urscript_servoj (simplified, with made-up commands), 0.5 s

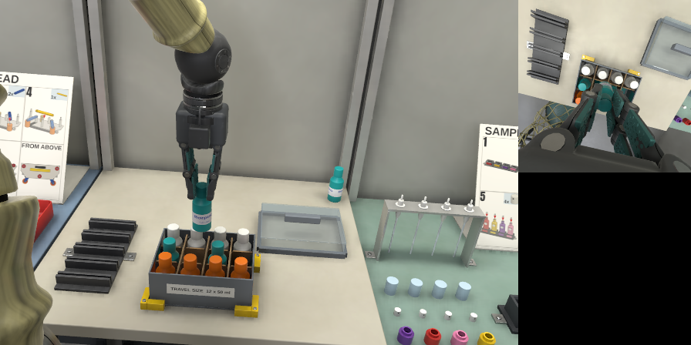R joints 153 -2 -40 121 28 -41 -35, 533 -510 209, 1 -1 -100, -38 -93 0, 19. Torso joints 593. Camera -192 -316 639, 81 -34 -47, -35 -93 7
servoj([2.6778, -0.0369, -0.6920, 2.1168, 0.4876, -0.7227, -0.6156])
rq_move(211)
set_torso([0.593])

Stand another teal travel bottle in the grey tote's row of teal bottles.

servoj([2.6871, -0.0473, -0.6697, 2.1700, 0.4995, -0.6871, -0.6252])
rq_move(255)
